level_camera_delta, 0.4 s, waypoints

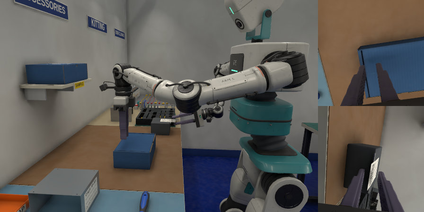R 98 371 1295, -97 24 9, -24 -97 2, 30. L -140 313 870, 0 100 0, 9 0 100, 24. Base. Camera 449, 0 21 98, 100 -1 0

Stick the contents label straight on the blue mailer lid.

R495501500500500500470 L500500500 B500500500
